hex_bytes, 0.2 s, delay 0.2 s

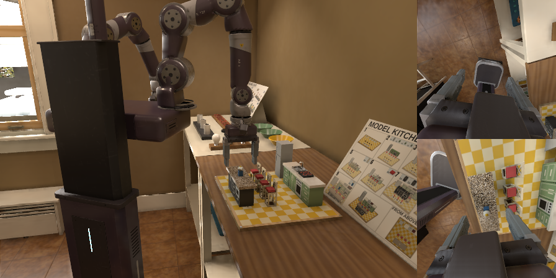R 101 351 936, 0 100 -1, 99 0 17, 85. L -245 330 1443, 0 100 0, 94 0 -34, 94. Base. Camera 493, -1 28 96, 100 2 0

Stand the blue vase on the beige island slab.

7037036A7800800800000802804801800800800000800800800
